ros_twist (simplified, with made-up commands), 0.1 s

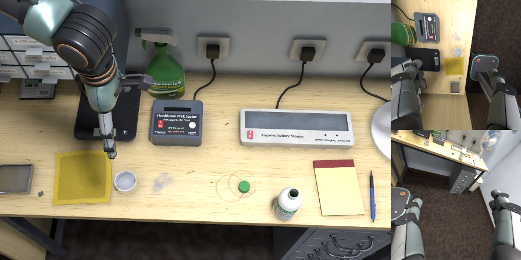R 508 -342 288, 29 82 -50, 91 -7 42, 126, tips 0 -75 146, 12 74 147, -12 74 147. L 396 481 343, 1 0 -100, 0 -100 0, 126, tips 0 72 147, 12 -71 147, -12 -71 147. Camera 568 92 1062, -2 45 -89, 100 4 -1

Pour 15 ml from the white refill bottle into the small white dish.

right_twist: {linear: {x: 0.000, y: 0.000, z: 0.000}, angular: {x: 0.00, y: 0.00, z: 0.00}}
right_gripper: {position: 0.126}
right_thumb: {thumb_x: 0.000, thumb_y: 0.000, thumb_z: 0.000}
right_index: {index_x: 0.000, index_y: 0.000, index_z: 0.000}
right_middle: {middle_x: 0.000, middle_y: 0.000, middle_z: 0.000}
left_twist: {linear: {x: 0.109, y: -0.023, z: -0.026}, angular: {x: -0.03, y: -0.48, z: 0.04}}
left_gripper: {position: 0.112}
left_thumb: {thumb_x: 0.000, thumb_y: -0.123, thumb_z: 0.039}
left_index: {index_x: 0.000, index_y: 0.096, index_z: 0.027}
left_middle: {middle_x: 0.000, middle_y: 0.096, middle_z: 0.027}
